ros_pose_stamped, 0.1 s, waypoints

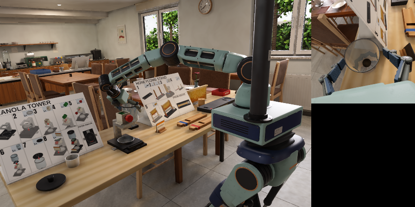R 662 240 116, 36 -61 -71, -86 -52 0, 130. Base. Camera -481 808 490, 81 -53 -26, -56 -82 -6
pose: {position: {x: 0.6620, y: 0.2396, z: 0.1158}, orientation: {x: 0.804, y: -0.454, z: 0.333, w: 0.190}}
gripper: {position: 0.1301}
base: {forward: 0.0000, left: 0.0000, turn_left: 0.000}

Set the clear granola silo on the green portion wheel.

pose: {position: {x: 0.6654, y: 0.2332, z: 0.1078}, orientation: {x: 0.805, y: -0.452, z: 0.334, w: 0.191}}
base: {forward: 0.0000, left: 0.0002, turn_left: 0.000}
